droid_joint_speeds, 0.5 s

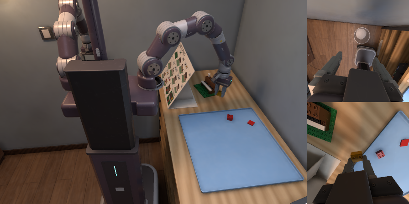R joints 71 36 32 81 0 31 -33, 201 -588 118, 0 1 -100, -61 -79 0, 30. L joints 5 29 22 90 0 38 -5, 477 225 196, 0 0 -100, 0 -100 0, 94. Torso joints 798. Base. Camera -848 -235 886, 79 3 -62, 1 -100 -4

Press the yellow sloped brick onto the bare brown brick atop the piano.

[-0.20, 0.13, -0.11, -0.19, 0.00, 0.16, -0.51, 0.78, 0.00, 0.00, 0.00, 0.00, 0.00, 0.00, 0.00, 0.00, 0.000, 0.000, 0.000, 0.000]
